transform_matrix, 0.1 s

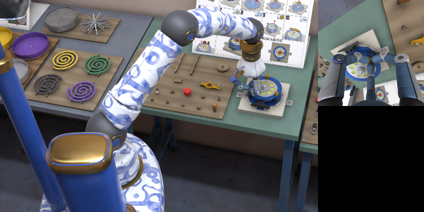R 416 -414 53, 1 -1 -100, 95 32 1, 8, tips 0 -12 132, 11 5 132, -10 6 132. Base. Camera -878 -301 1317, 69 11 -71, 5 -99 -10
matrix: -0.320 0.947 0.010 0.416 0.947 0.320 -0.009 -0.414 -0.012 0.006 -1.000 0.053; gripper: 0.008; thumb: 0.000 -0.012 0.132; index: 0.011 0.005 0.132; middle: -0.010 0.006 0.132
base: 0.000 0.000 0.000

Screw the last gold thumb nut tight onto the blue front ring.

matrix: 0.186 0.982 0.006 0.416 0.982 -0.186 -0.013 -0.415 -0.012 0.009 -1.000 0.051; gripper: 0.000; thumb: 0.000 -0.008 0.130; index: 0.004 0.001 0.127; middle: -0.004 0.002 0.128
